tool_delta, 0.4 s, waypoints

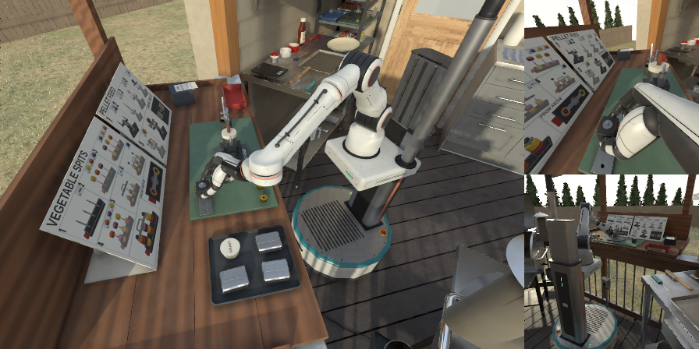R -195 633 565, -64 76 -13, -19 0 98, 28, tips 22 33 176, 23 99 178, 9 64 89, -14 61 80, -31 59 72. Base. Camera 1649, 0 71 70, 100 0 0

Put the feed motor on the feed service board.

R518500479500500500505t500496500i500503499m500500500r500500500l501499500 B500500500
